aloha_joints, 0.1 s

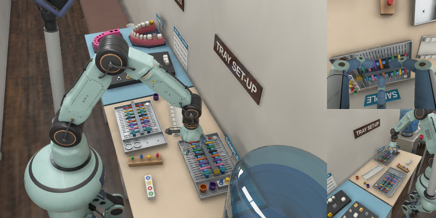R joints 8 20 109 9 42 -69, 448 -42 112, 3 8 -100, 58 81 8, 38, tips 0 -27 133, 23 14 133, -23 13 132. Torso joints 272. Base. Camera 212 -934 1168, 10 73 -67, 99 -16 -2
[0.140, 0.349, 1.908, 0.158, 0.734, -1.208, 0.26, 0.000, -0.027, 0.133, 0.023, 0.014, 0.133, -0.023, 0.013, 0.132, 0.272, 0.000, 0.000, 0.000]

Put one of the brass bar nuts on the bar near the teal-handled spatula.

[0.225, 0.445, 1.760, 0.166, 0.807, -1.418, 0.26, 0.000, -0.027, 0.133, 0.023, 0.014, 0.133, -0.023, 0.013, 0.133, 0.272, 0.000, 0.000, 0.000]
